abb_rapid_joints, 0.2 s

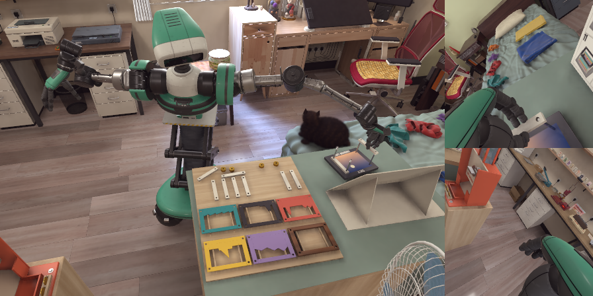R joints 133 102 -72 128 -100 115 -126, 327 -449 309, 0 0 -100, 76 -65 0, 96, tips 15 -12 123, 21 106 124, 4 106 125, -13 107 122, -28 104 102. L joints 0 106 -27 43 94 -66 76, 242 878 103, 0 -1 -100, 48 -88 1, 12, tips 15 -33 124, 23 -59 125, 6 -60 125, -10 -43 56, -22 -42 51. Torso joints 191. Base. Camera 1248 294 925, -75 -7 -66, -9 100 0
T_ROB_R: MoveAbsJ [132.6,101.6,-71.7,127.6,-100.2,115.4,-126.0], vmax, fine, tool0;
T_ROB_R: g_MoveTo 96.0;
T_ROB_R: Set_thumb [15.0,-12.1,123.1];
T_ROB_R: Set_index [21.1,105.7,124.2];
T_ROB_R: Set_middle [4.0,106.3,125.3];
T_ROB_R: Set_ring [-12.5,106.7,121.6];
T_ROB_R: Set_little [-28.1,104.4,102.2];
T_ROB_L: MoveAbsJ [-0.3,106.4,-26.7,42.9,93.5,-65.8,76.3], vmax, fine, tool0;
T_ROB_L: g_MoveTo 11.7;
T_ROB_L: Set_thumb [14.7,-32.5,123.8];
T_ROB_L: Set_index [23.5,-58.8,125.1];
T_ROB_L: Set_middle [6.0,-59.6,124.6];
T_ROB_L: Set_ring [-10.0,-42.7,56.0];
T_ROB_L: Set_little [-21.9,-42.0,50.7];
Set_torso [191.1];
Set_base [0.0,0.0,0.0];

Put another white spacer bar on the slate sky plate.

T_ROB_R: Set_thumb [14.9,-12.0,123.1];
T_ROB_R: Set_middle [3.9,106.3,125.3];
T_ROB_L: MoveAbsJ [-2.4,105.8,-24.1,41.6,93.5,-66.3,75.4], vmax, fine, tool0;
T_ROB_L: g_MoveTo 0.0;
T_ROB_L: Set_thumb [15.9,-41.8,121.2];
T_ROB_L: Set_index [22.6,-53.4,124.1];
T_ROB_L: Set_middle [5.5,-55.4,123.4];
T_ROB_L: Set_ring [-10.1,-42.9,55.9];
T_ROB_L: Set_little [-21.6,-42.0,50.6];
Set_base [0.2,-0.1,0.0];
